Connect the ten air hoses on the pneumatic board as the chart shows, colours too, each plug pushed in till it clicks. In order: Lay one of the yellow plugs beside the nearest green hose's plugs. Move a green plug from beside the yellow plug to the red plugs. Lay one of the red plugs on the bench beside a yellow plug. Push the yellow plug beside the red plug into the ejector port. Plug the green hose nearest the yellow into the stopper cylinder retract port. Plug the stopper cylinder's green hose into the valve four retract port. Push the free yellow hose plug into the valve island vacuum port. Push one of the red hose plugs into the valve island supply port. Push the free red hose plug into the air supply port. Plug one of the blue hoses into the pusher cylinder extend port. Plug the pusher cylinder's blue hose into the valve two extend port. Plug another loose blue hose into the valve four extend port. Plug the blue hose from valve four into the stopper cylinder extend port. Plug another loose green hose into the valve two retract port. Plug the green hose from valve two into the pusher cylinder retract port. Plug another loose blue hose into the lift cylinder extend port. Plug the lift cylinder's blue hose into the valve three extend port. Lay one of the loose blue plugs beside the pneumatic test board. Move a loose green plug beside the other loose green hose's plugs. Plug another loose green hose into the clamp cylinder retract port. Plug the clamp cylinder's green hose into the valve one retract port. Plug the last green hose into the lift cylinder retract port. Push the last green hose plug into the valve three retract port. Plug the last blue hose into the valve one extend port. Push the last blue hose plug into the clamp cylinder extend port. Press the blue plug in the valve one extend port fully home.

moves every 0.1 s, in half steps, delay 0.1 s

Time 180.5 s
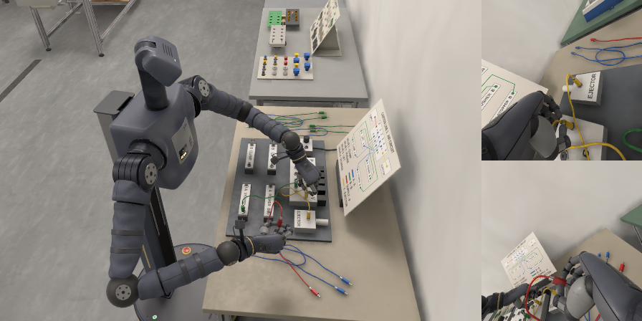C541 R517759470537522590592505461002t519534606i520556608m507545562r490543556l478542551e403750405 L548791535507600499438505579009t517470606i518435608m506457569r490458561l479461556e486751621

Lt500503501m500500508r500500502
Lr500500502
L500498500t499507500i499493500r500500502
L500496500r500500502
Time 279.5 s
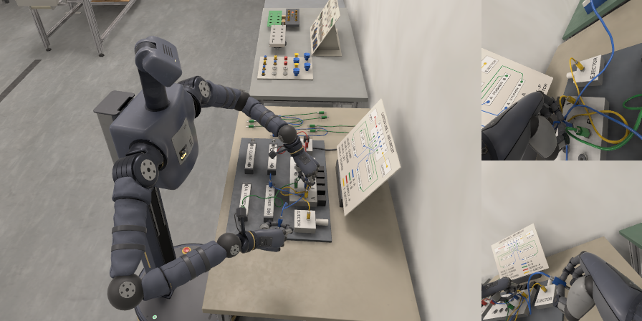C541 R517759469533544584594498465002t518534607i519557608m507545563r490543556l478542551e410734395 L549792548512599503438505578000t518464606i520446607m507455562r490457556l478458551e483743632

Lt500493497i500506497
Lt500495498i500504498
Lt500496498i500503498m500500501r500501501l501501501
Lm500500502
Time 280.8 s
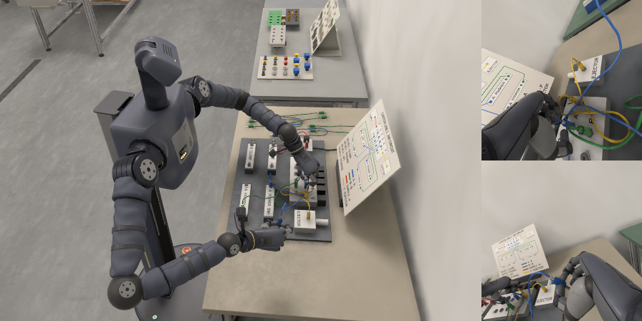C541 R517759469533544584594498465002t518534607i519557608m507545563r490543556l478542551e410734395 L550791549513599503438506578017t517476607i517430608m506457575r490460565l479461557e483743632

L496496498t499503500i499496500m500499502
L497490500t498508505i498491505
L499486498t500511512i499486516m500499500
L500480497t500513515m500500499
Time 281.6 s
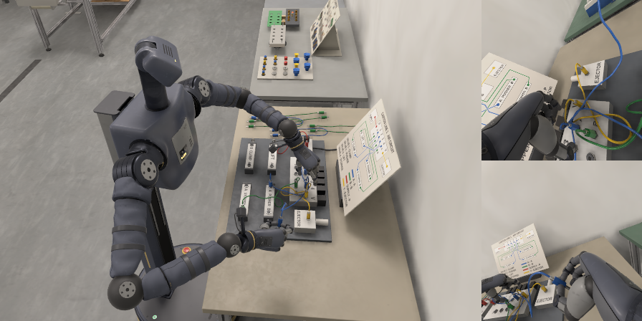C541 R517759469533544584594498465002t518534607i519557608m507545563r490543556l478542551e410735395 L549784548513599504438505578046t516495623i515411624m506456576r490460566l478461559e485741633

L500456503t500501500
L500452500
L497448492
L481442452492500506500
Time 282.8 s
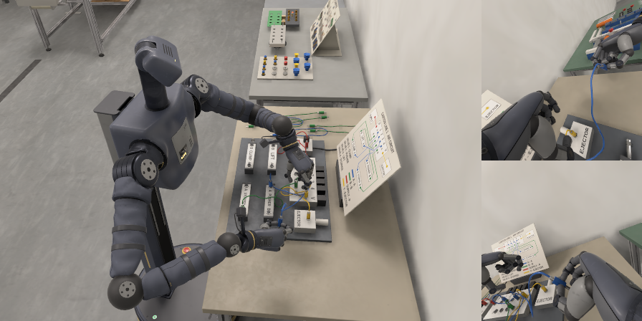C541 R517759469533544584593498465002t518534607i519557608m507545563r490543556l478542551e410735395 L533756508497598481437513576029t517484609i516424608m506456574r490460566l478461559e501748605

L458474391481502512500t501490499i501505500e513512412
L459476400483502511500i501505501
L465478414484500509500t499504500i500502500m500500499
L475482434488500507500t500503500i500502500m500500499
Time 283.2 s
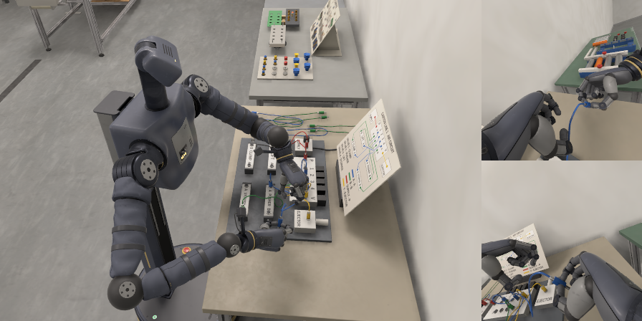C541 R517759469533544584593498465002t518534607i519557608m507545563r490543556l478542551e410734395 L524750484487594468437517576014t517473606i517432608m506457574r490460566l478461559e504751586

L483488455491502504500t500499500i500501500m500500501
L490494477t501497500m500500501
Lt500497500
Lt500498499i500504499m500500499r500500499
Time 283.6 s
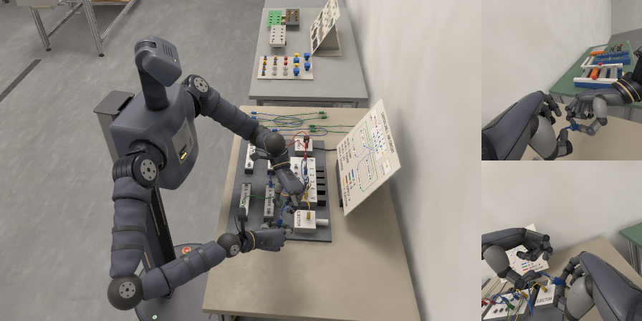C541 R517759469533544584594498465002t518534607i519557608m507545563r490543556l478542551e410734395 L519748473484591462436519575014t517474606i518434608m506457575r490460566l478461559e503752577

Lt500498500i500501500m500500499r500500501
Li500502499r500500499
Li500499500m500500501r500500501
Li500499500
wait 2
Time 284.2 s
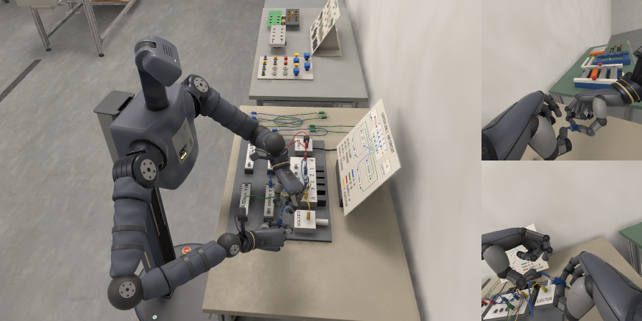C541 R517759469533544584594498465002t518534607i519557608m507545563r490543556l478542551e410734395 L519747473484591462436520575011t517472606i518435608m506457574r490460567l478461559e503752577

L498510501491498504500
L496520501480498507500r500500499
L492528499476500508500
L491532494476500508500t500496500i500504500
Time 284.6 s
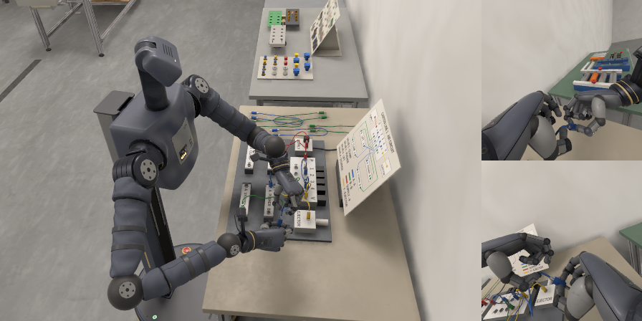C541 R517759469533544584594498465002t518534607i519557608m507545563r490543556l478542551e410734395 L519750472481587454435524572011t517472606i518435608m506457575r490460566l478461559e500756579

L493528490484500505500t500498499i500502499m500500499
L494518489492500503500t500497500i500503500
L497508492t500500499i500501500
Lt501497499i501504499m500500498r500500498l501500498
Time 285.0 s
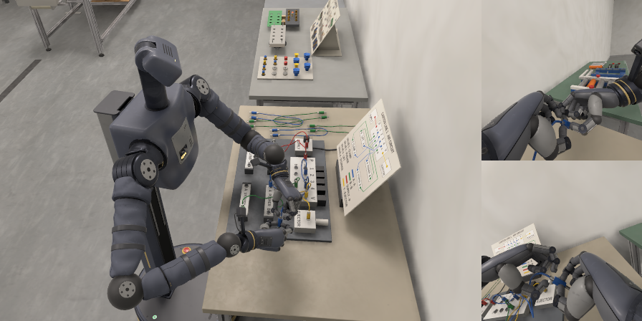C541 R517759469533544584594498465002t518534607i519557608m507545563r490543556l478542551e410734395 L517755470478581445434529570007t517469606i518437607m506457574r490460566l478461559e494761582

Lt500501500i500501500m500500501r500500501l501500500
Lt500498500i500503499m500499500r500500499l500500499
Lt500499501i500499501m500500502r500500501l500500501
Lt500498500i500502500m500499500
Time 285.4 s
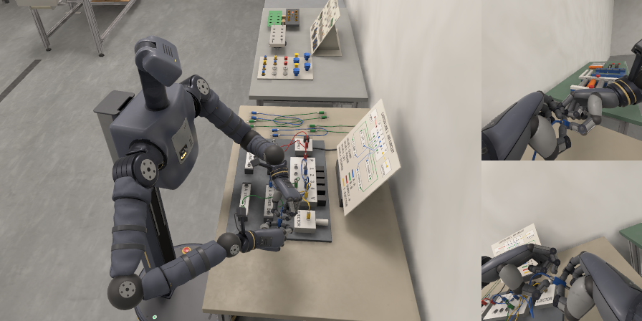C541 R517759469533544584594498465002t518534607i519557608m507545563r490543556l478542551e410734395 L517755470478581445434529570005t518468606i518439607m506457573r490460566l479461559e493761582

Lt500498501i500502501m500500501
Lt500499499i500502499
Lt501496498i501504498m500500498r500500498l500500498
L500502500t500500499i500501500m500500501r500499500l500501500
L499504498t500498499i500503499m500500499r500500499l500500499
L498506497t499501501i499498501m500500502r500500501l500500501
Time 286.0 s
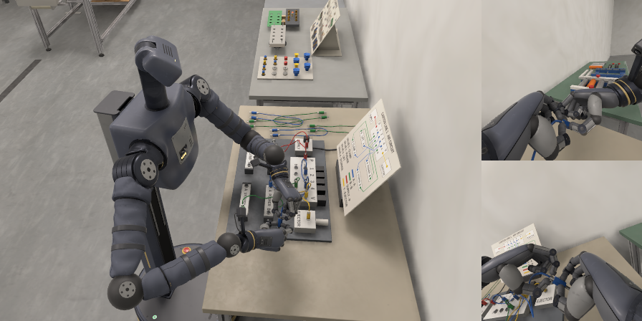C541 R517759469533544584594498465002t518534607i519557608m507545563r490543556l478542551e410734395 L517755470478581445434529570000t518464605i519443607m506457573r490460565l479461558e493762582

Lm500500501
L499502498t500501502
Lt500497501i500503501
Lt500496501i500500501
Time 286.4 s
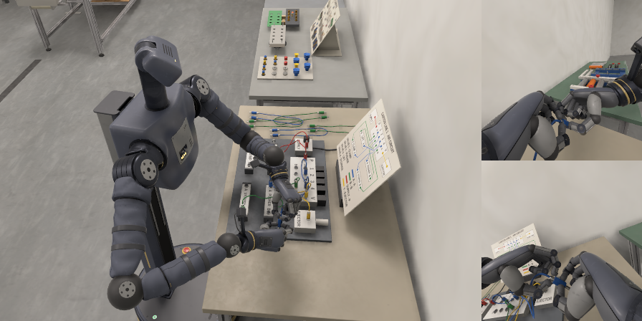C541 R517759469533544584593498465002t518534606i519557608m507545563r490543556l478542551e410734395 L517756470478581445434529570001t517465606i518441607m506457574r490460566l478461559e493762582

Lt501500500
Lt501498499i501503498m500500499r500500499
Lt501495497i501506496m500500497r500500497l501500497
Lt501493497i501508496
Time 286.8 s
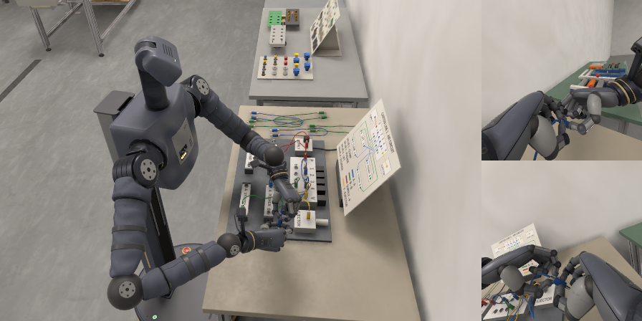C541 R517759469533544584594498465002t517534606i518557608m507545563r490543556l478542551e410734395 L517756470478581445434529570000t518464606i518441608m506457574r490460566l478461559e493762582

Lm500500497r500500497
Lm500500497r500500497l501499498
Lm500500497l501499498
Lm500500497r500500497l500500498
Lm500500497l500500498
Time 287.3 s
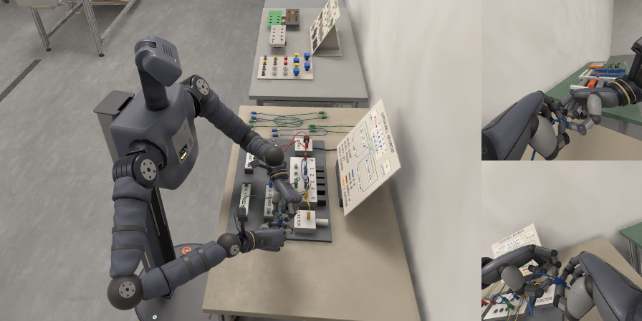C541 R517759469533544584594498465002t517534606i518557608m507545563r490543556l478542551e410734395 L517756470478581445434529570000t518463605i518442608m507456569r490460561l479460555e493762582

hold
Lt500497498i501505497m500500501r500500501l500500501
Lt500501500i500500499m500500505r500500503l500500503
Lt500504501i500497500m500500506r500501504l500501503
Lt500505501m500500505r500501503
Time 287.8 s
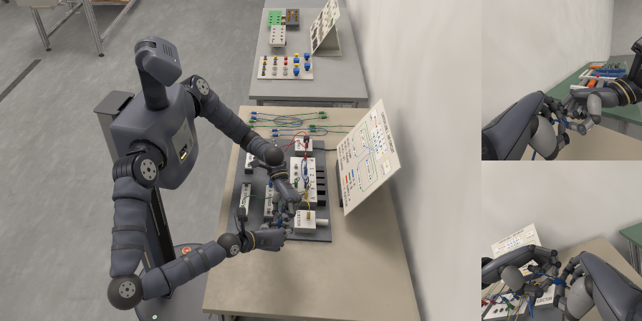C541 R517759469533544584594498465002t517534606i518557608m507545563r490543556l478542551e410734395 L517756470478581445434529570000t518464605i518442608m507457568r490460561l479460555e493762582

Li500497500r500500502l500500502
Lt500504502m500500502r500500502l500500502
L501496502t500501501
L502494503r500499502l500500502
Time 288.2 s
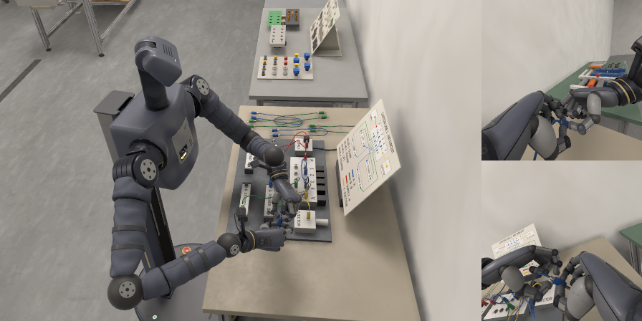C541 R517759469533544584594498465002t517534606i519557608m507545563r490543556l478542551e410734395 L517756469478581446434529570006t517468606i518438608m507457573r491461564l478461558e493762582

L502494503
hold
hold
hold
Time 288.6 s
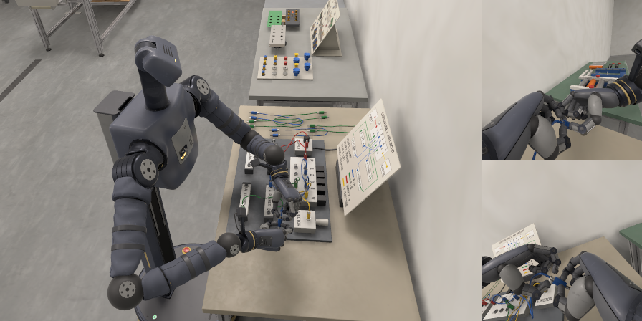C541 R517759469533544584594498465002t517534606i519557608m507545563r490543556l478542551e410734395 L517755470478581446434529570006t517468607i518438608m507457574r491460566l478461559e493762582

hold
L502504503484504509500
L504508505473508518500t500497499i500503500
L504506505481506515500i500502499
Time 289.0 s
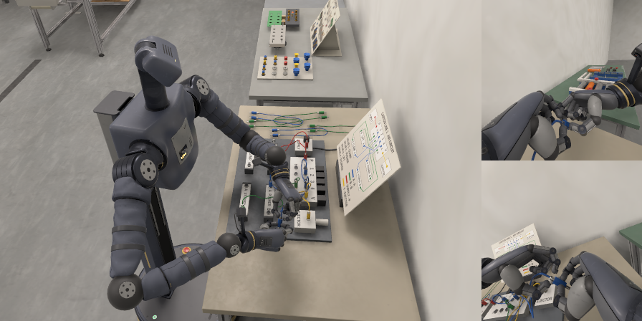C541 R517759469533544584594498465002t517534606i519557608m507545563r490543556l478542551e410734395 L517756470473576441434531569006t517468607i518438608m507457574r491460566l478461560e492762583

Lt500497500i500503500
Lt500499499i500501499
Lt500499500i500501500
L500500500t500500499i500502499
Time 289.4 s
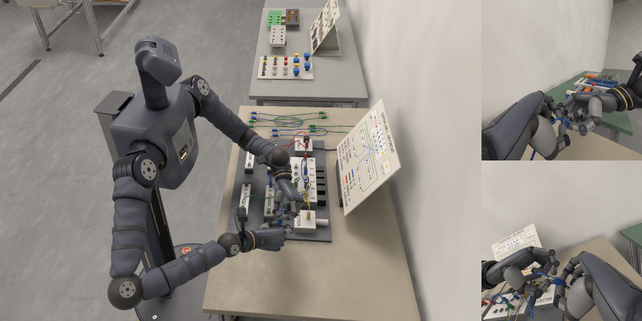C541 R517759469533544584594498465002t517534606i519557608m507545563r490543556l478542551e410734395 L517756470469571437434532568001t517465606i518441607m507457574r491460566l478461560e491763586

Lt500500501i500500501
L499504498t500499500i500502500
L496506495t500498501i500502501
Lt500496500i500505500
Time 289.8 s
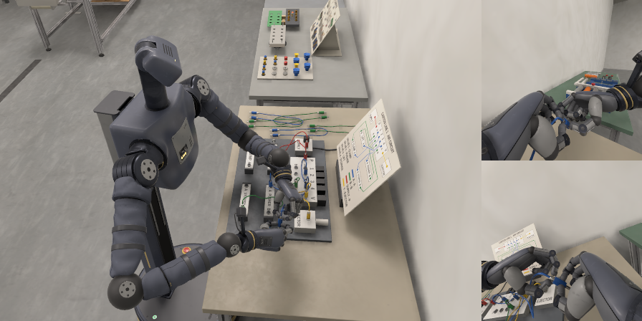C541 R517759469533544584593498465002t517534606i519557608m507545563r490543556l478542551e410734395 L517756470469571437434532568000t517465606i518442607m507457574r491460566l478461560e491763586

hold
Lt500502500i500501500
Lt501500499i501502499r500500499
Lt501497498i501504497m500500497r500500497l501500497
Lt501494497i501505497
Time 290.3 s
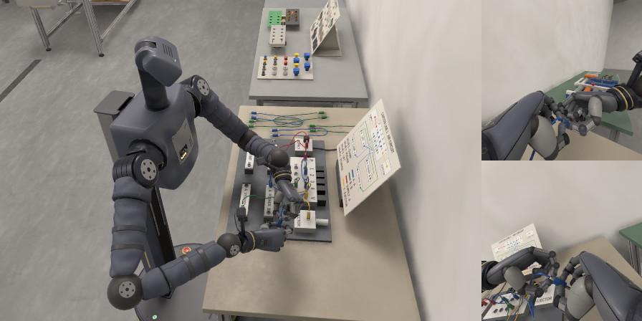C541 R517759469533544584593498465002t517534606i518557608m507545563r490543556l478542551e410734395 L517756470469571437434532568000t517464606i519445607m507457574r491460566l478461559e491763585

Lm500500497r500500497
Li501506498m500500497r499500497l501500498
Lm500500497l501499498
Lm500500497r500500497l500500498
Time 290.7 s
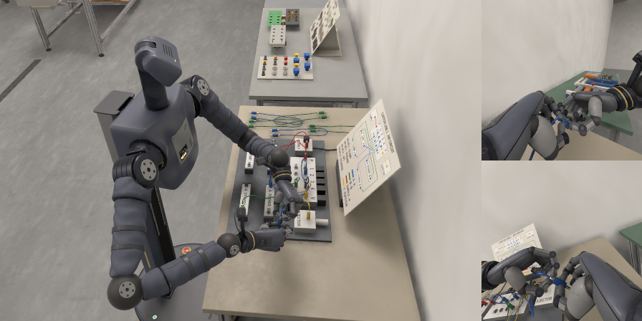C541 R517759469533544584593498465002t517534607i519557608m507545563r490543556l478542551e410734395 L517756470469571437434532568000t517463605i519445607m507457570r490460562l479461556e491763585

Lt501496498i501504498
Lt500499499i500501499m500500501r500500501l500501500
L498500501t500501500i500499500l500500501
L501498504t500502500i500498500
L502496506t500504500i500497500
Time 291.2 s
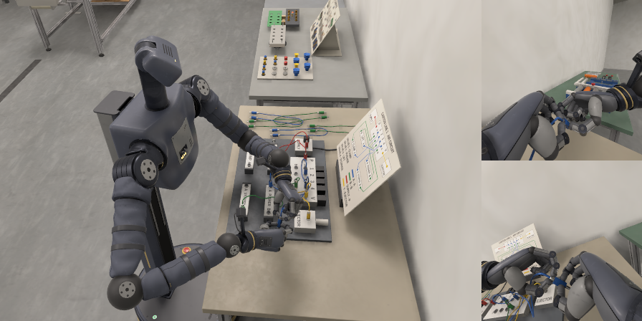C541 R517759469533544584593498465002t517534607i519557608m507545563r490543556l478542551e410734395 L517756470469571437434532568000t517463605i519444607m507457569r490460561l479461555e491763586

L502496503i499497500
Lt500501500
Li499497500m500500502r500500501l501500501
Lt500501501r500500502l500500502
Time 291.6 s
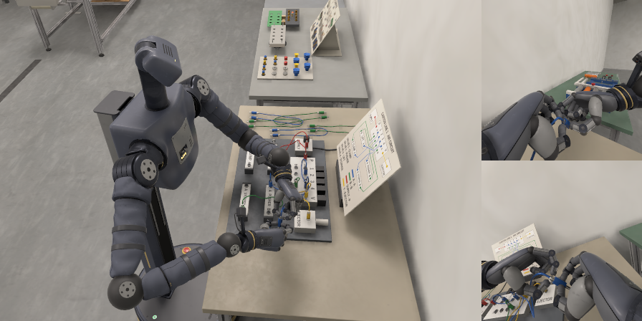C541 R517759469533544584594498465002t517534607i519557608m507545563r490543556l478542551e410734395 L517756470468571437434532568003t517467605i518441607m507457569r490460561l479461555e491763586

Lm500500502
Li500499501m500500502r500500502l500500502
L500498500502498499500m499500502r500500502
L496496498512494489500m499500502r500500502l501500502
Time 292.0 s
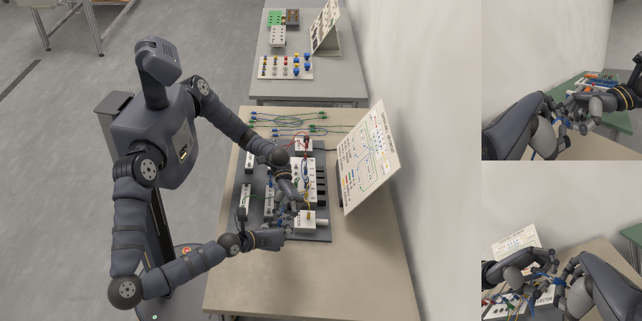C541 R517759469533544584594498465002t517534607i519557608m507545563r490543556l478542551e410734395 L517756470469571437434532568005t517467606i518438608m507457572r490460564l478461558e491763586

L494494495521490479500m500500502r500500502
L495496496518492484500
Lt500498501i500503500
L500500500t500498500i500503499
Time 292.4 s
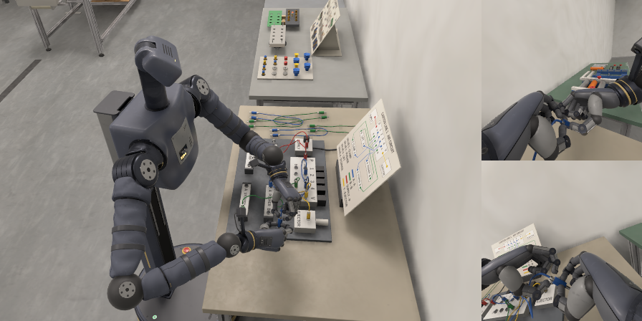C541 R517759469533544584594498465002t517534607i519557608m507545563r490543556l478542551e410734395 L517755470480580444434531568005t517467606i518438608m506457574r490460566l479461560e492762583

Lt500498500
Lt500499499i500502499
Lt500499500i500501500
L498502497t500500499i500502499
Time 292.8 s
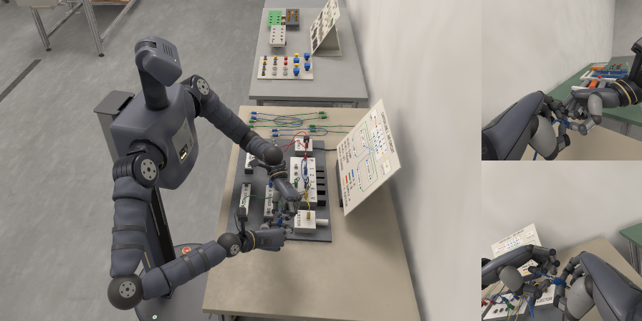C541 R517759469533544584594498465002t517534607i519557608m507545563r490543556l478542551e410734395 L517755470480580444434531568001t517465606i518441607m507457574r490460566l479461560e492762583

L498506497t501497498i501504498m500500497r500500497l500500498
Lt501495497i501506497l500500497
Lt501494498i501505498m500500497r500500497l501500497
L499500498m500500497r500500497l501500497
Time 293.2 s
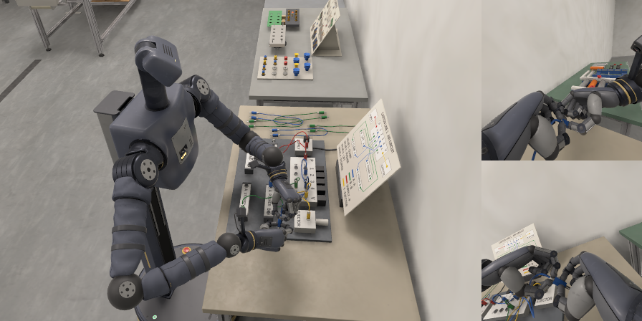C541 R517759469533544584594498465002t517534607i519557608m507545563r490543556l478542551e410734395 L517756470480580444434531568000t518464604i519444606m507457571r490460563l479461557e492763582

Li501504499m500500497r500500497
Lm500500497r500500497l500500498
Lt500495498i500505498m500500497r500500497l500500498
Lm500500497l500500498
hold
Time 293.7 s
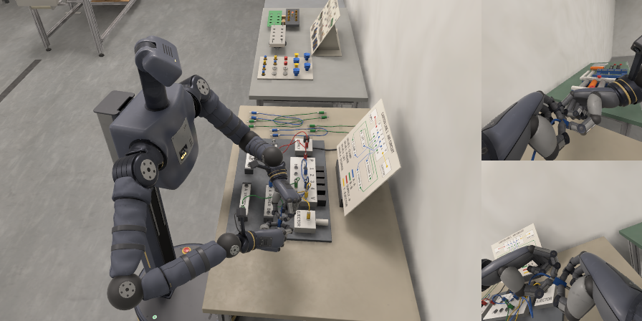C541 R517759469533544584593498465002t517534606i519557608m507545563r490543556l478542551e410734395 L517756469480580444434531568000t518463605i519444607m507457568r490460560l479461554e492763582

Li501505498m500500497r500499498l500499498
Rt501506497i501494497
Rt500502499i500498499
Rt500499500i500501500 L500502500m500499499r499499499l500499499
Rt500497500i500502500
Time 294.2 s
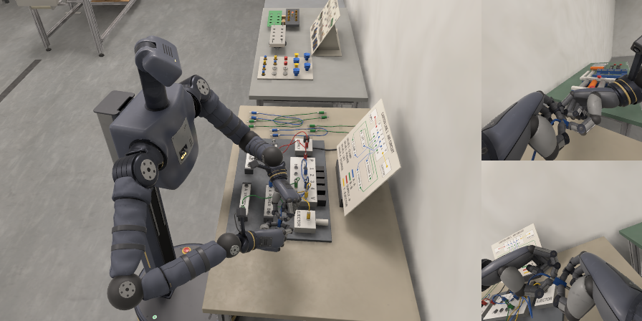C541 R517759469533544584593498465002t517534607i518557608m507545563r490543556l478542551e410734395 L517756469480580444434531568000t518463605i519444607m507457564r491459557l479460552e492763582

Rt500496500i500503500
Rt500495500i499505500 Lt501494498i501506498m500499499r500498499l500499500
Rt500497500i499507500m500499505r500498504l500498504
Rm500500506r500499504l500499503
